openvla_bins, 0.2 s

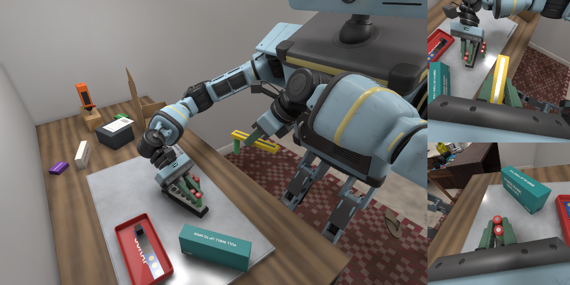R -52 157 676, 67 73 -11, -61 46 -64, 17. L 104 -10 622, -44 48 76, 62 -46 64, 24. Base. Camera 591, -3 -82 -57

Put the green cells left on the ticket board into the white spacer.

128 128 128 128 128 128 72 128 128 128 128 128 128 34 128 128 128
